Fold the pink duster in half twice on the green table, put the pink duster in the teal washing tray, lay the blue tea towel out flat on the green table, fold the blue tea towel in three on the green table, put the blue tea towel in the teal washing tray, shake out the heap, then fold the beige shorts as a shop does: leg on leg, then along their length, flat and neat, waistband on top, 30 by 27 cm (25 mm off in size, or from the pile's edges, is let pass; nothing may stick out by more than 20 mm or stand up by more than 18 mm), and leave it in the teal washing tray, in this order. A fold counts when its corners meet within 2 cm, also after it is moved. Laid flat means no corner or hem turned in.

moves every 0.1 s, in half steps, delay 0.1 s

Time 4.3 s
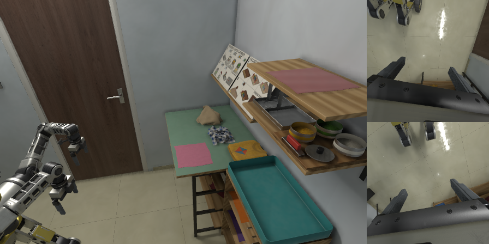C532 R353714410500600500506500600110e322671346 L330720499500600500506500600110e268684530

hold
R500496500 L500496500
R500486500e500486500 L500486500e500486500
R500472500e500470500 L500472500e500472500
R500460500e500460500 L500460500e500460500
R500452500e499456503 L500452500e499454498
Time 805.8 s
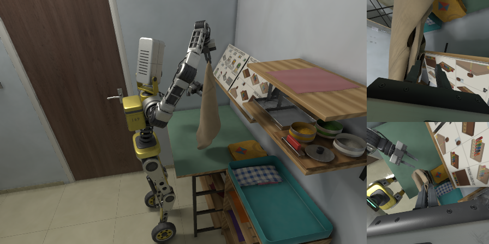C532 R535596559523595521597478491004e501588495 L536662583567535435570500572037e460700643

L515506485
L510506487500502500500
hold
hold
L500500500
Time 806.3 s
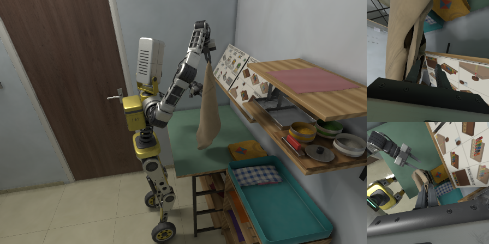C532 R535596559523595521597478491004e501588495 L539663580566534433571500570037e463700641

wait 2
L499496498
L498494494
L498490490
L499490487
L503492486
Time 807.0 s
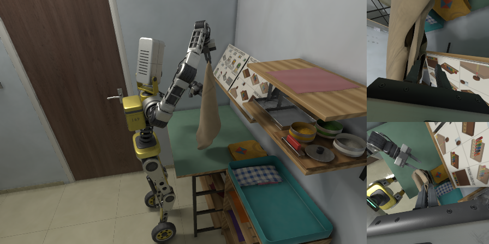C532 R535596559523595521597478491004e501588495 L539662579566534433571500570037e464699640

L504494483
L505498482
L511500484
L512500488
L510500489
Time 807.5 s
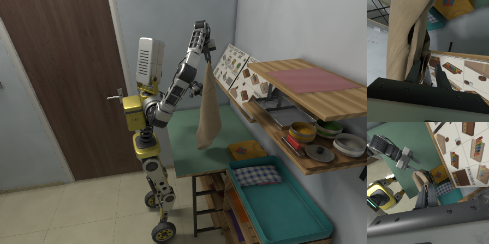C532 R535596559523595521597478491004e501588495 L540661575566534433571500570037e467699638

L508500492
L507500495
hold
hold
L500500500
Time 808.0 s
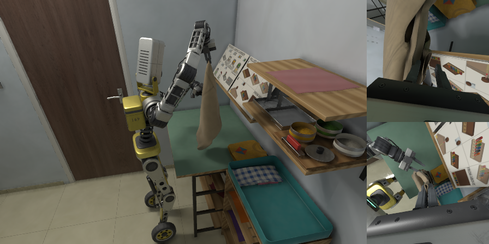C532 R535596559523595521597478491004e501588495 L542661573566534433571500570037e469698637

hold
hold
hold
hold
hold
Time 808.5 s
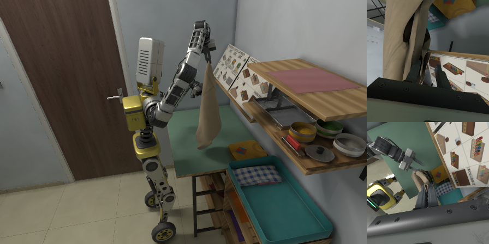C532 R535596559523595521597478491004e501588495 L542661573566534433571500570037e469698637

hold
hold
hold
hold
hold
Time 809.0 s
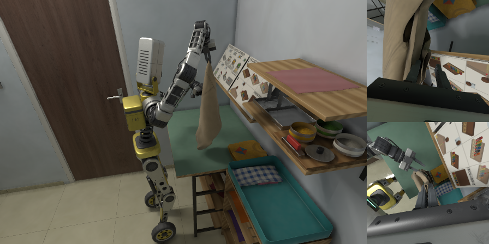C532 R535596559523595521597478491004e501588495 L542661573566534433571500570037e469698637

hold
hold
hold
hold
hold
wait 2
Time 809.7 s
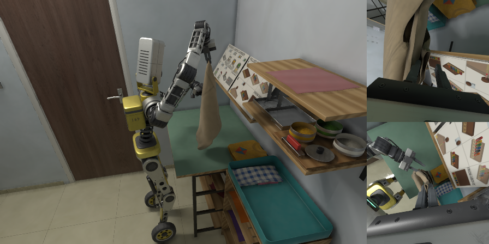C532 R535596559523595521597478491004e501588495 L542661573566534433571500570037e469698637

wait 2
L505502496
L510506489
L513508485
L514508483
L514506483
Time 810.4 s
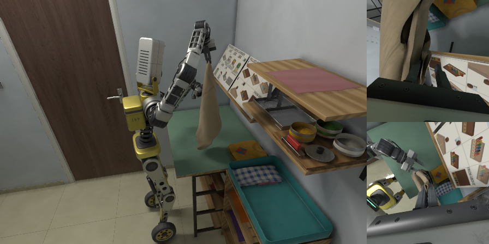C532 R535596559523595521597478491004e501588495 L544662570566534433571500570037e470698635

L515506485
L512506488
L508504492
L503502497
L499500498500500500487
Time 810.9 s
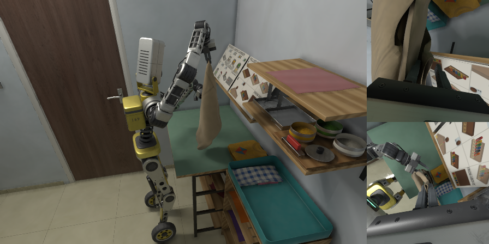C532 R535596559523595521597478491004e501588495 L548664567566534433571500570037e472698632

L497500497
L496500495500500500483
L495500493
L496500495
L497500497
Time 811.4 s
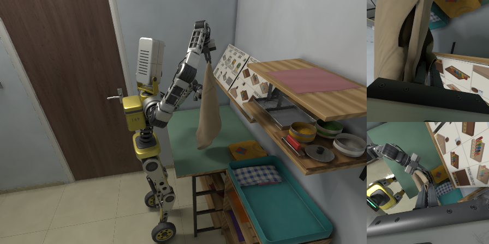C532 R535596559523595521597478491004e501588495 L547664566566534433571500570011e472699632

hold
hold
L500500500500500500494
L500500500500500500494
L499500498500500500495
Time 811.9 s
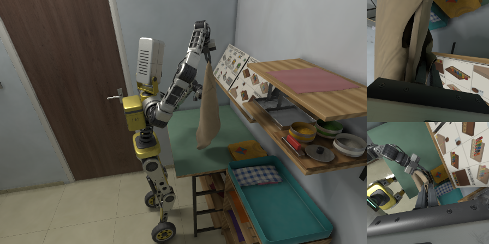C532 R535596559523595521597478491004e501588495 L547664566566534433571500570003e472699632

hold
hold
hold
hold
hold
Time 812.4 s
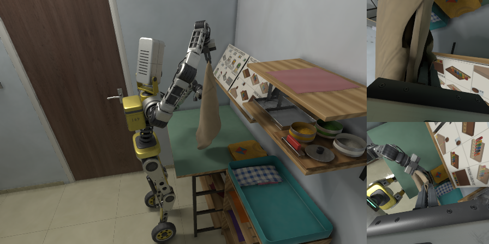C532 R535596559523595521597478491004e501588495 L546664565566534433571500570003e472699632

hold
hold
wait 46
R499500498497492499500 L499500503
R499500498497484497500e497498497 L498500505
R499500498496478495500 L497500508502502499500
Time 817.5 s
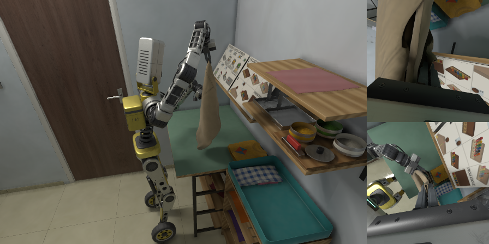C532 R535596559523595521597478494004e501588495 L546664566566534433571500570003e472699632

R499500498493474494500 L495498509
R499500498491468493500 L496498511501500497500
R499500498492466492500 L496498511503500497500
R500500496492466492500 L496498511503502497500
R500502496491466493500 L495498509
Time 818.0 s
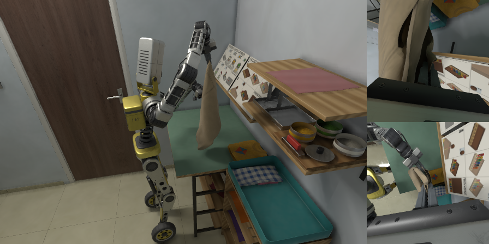C532 R535597559523595521594473521004e502589494 L545664568566534433572497570003e470699634

R498502496490464491500 L496500511502500499500
R498500496492464491500 L496498511502500499500
R498500496492466492500 L495496509501502497500
R500502496491466493500e501502497 L497498508503502497500
R501502497491464493500 L498498510
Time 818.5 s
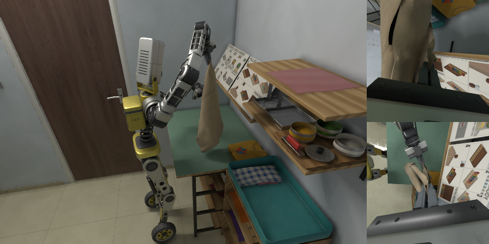C532 R535597558523595521579469552004e504590493 L544663571566534433572495569003e469698636

R498500496492466492500 L496496511501502497500
R498500496492466492500 L496496511503502497500
R500500496490466491500 L496498511
R500502496490466491500 L496498511504500498500
R498502496492464491500 L496498511504500498500
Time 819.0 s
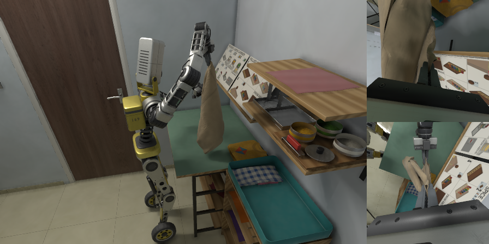C532 R535598557523595520555470578004e505591492 L543662574566534433573492568003e468698638

R500502496492464492500e501502493 L496496511505500496500
R500500496492466492500 L496496511505502496500
R498500496492466491500 L496496511506502498500
R500502496490466491500 L498496510506500498500
R502502495490466491500e495496493 L497494508
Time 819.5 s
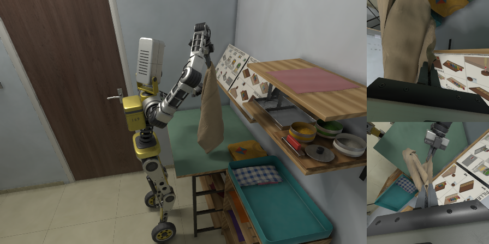C532 R535599556524595521524474593004e506592491 L542662576566535434573487567003e467697641

R500500496492466491500 L496494511503500497500e498500501
R498500496492466491500 L496494511505500496500
R501502497492466491500e501502493 L495496509506500498500
R503502497492466491500 L498494510506500498500
R499500494492466491500 L496494511505500496500
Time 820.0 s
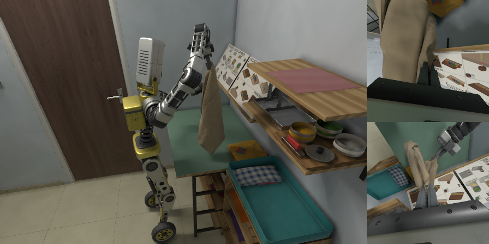C532 R536600555525595520490481598004e506592489 L541660579568536436573482566003e467696642

R499502494492466491500 L496492511505500496500
R500502496492464491500 L497492512506502498500
R500502496492464491500e499502492 L498494512506502498500
R500502496492468492500e489494490 L498494512
R498500496496482495500 L499494507502500499500
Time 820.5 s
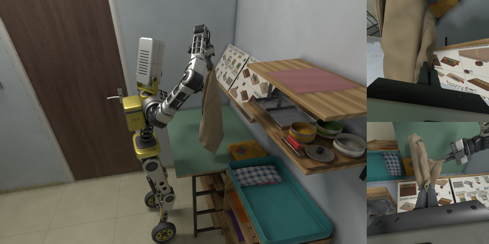C532 R536600553526594521457491590004e507593487 L541658582568537437573477565003e466694644

R499498498
hold
R501500502500500500500
hold
R500500500498496496500 L498500501501500497500
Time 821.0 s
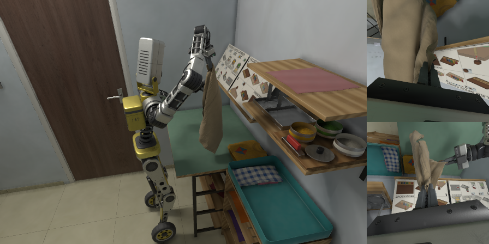C532 R536601553526594522450494586004e506593486 L540658583568538437573476565003e466693645

R500500496494484492500 L498496505507500495500
R502500495492472486500 L498492512512502493500
R502502495492468486500 L497492514514502492500
R502504495489468485500 L498490516515500494500
R503502492489468485500e500502485 L498488516514500492500
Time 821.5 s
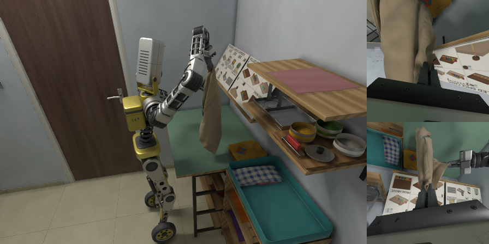C532 R536601552530593522435503576004e507594484 L540657585570539439572468562003e466691647

R503502492491466484500 L498490516512502493500
R501502493491466484500 L498488516512502493500
R502502495492468486500 L498486516514502492500
R504504494490468487500 L496486517515502494500
R504504494489468485500 L496484517513502494500
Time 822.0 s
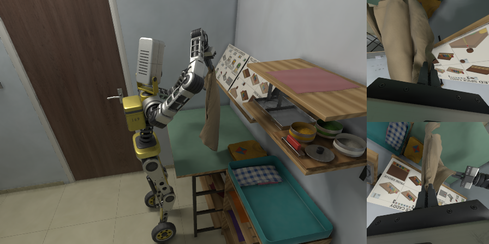C532 R537602550536590523417520552004e508595480 L540653590572541444570455556003e466687650

R501504493491468484500 L498484516512502493500
R501506493491468484500e500508480 L499484518514500492500
R503506492491468484500 L497482519514500492500
R504504494490472482500 L497480519514500492500
R506504493490476478500 L498476520519498489500
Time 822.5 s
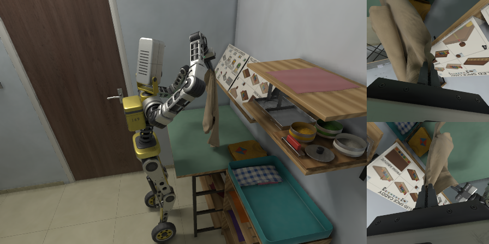C532 R538604549541587527409536522004e509598475 L539649594574543448567444549003e466682653

R507508491490480472500 L498474520522496486500
R509508490491484469500 L496470521524496485500
R509508490491484469500 L495466524525494487500
R511510491491482469500 L495464524525494487500
R511510491491482469500 L496460521524496485500
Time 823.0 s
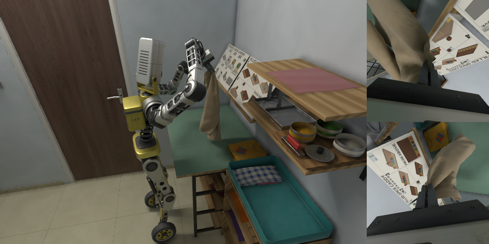C532 R540606546557577528420559501004e509601469 L538641600581544460558428537003e467675657

R511510491489484470500e495512469 L495458519524496485500
R509510492491486469500 L495456519524492485500
R510510493494492470500 L495454518527488486500
R512512493498500470500 L496452517528486488500
R512512493501506471500 L497448514528484490500
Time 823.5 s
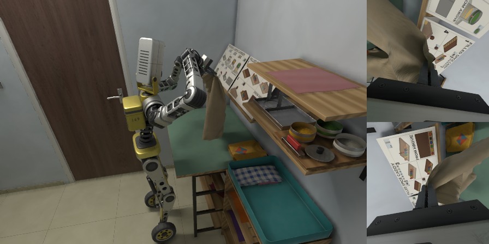C532 R543609544573560531441579485004e509605461 L537630606588540476545414522003e468664659

R513510494502508471500 L497446514528482490500
R511510495503508472500 L497448512525482491500
R509508496504508479500 L495454509521484493500
R507506497502508484500 L496464506517488493500
R504504498502504488500 L498474505511492495500
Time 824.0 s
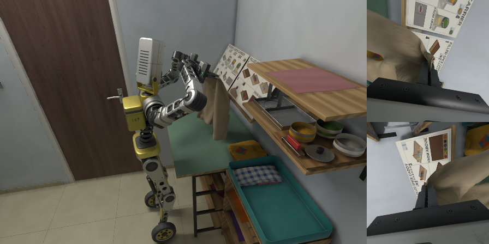C532 R546612543588539526462592490004e509607459 L536616609593536500536407506003e473649657

R502502499501502493500 L499486503506496498500
hold
hold
hold
hold
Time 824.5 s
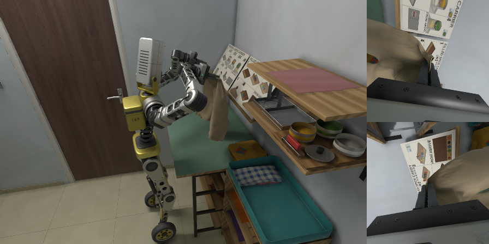C532 R547613542591534524467594491004e509607459 L536613610594534506534406502003e473646656

hold
hold
hold
hold
hold
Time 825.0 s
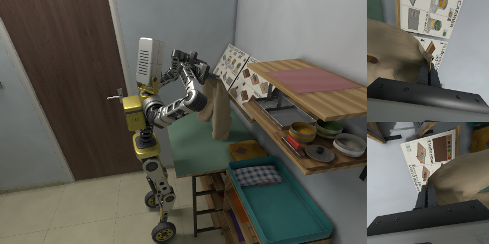C532 R547613542591534524467594491004e509607459 L536613610594534505534406502003e473646656

hold
hold
hold
hold
hold
